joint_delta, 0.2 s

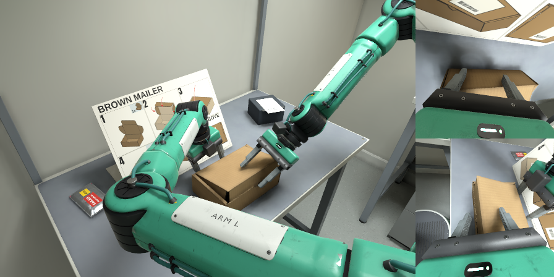R joints 108 27 -133 118 33 -13 39, 521 7 104, 24 67 -70, 95 -1 32, 66. L joints 77 20 -88 72 94 -76 48, 666 39 55, -11 -26 -96, -1 -97 26, 84. Torso joints 677. Base. Camera 164 476 646, 62 -52 -59, -64 -76 0

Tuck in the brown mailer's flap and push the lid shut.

R499483476483526538505499 L500500500499501499501500 B500500500
